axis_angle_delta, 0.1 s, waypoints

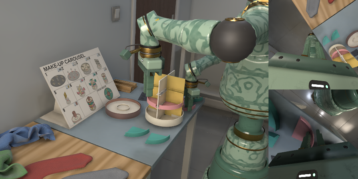R 302 -111 800, 1 0 -100, -69 72 -1, 21. L 330 399 1083, 0 -1 -100, 63 -78 0, 18. Base. Camera 33 1161 1440, 38 -84 -40, -90 -43 3

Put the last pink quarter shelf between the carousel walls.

right position: 0.0 0.0 0.0; rotation: -0.27 0.45 0.85 0.7; gripper: 0.0
left position: 0.0 0.0 0.0; rotation: 0.81 -0.02 0.58 0.8
base: 0.0 0.0 0.0
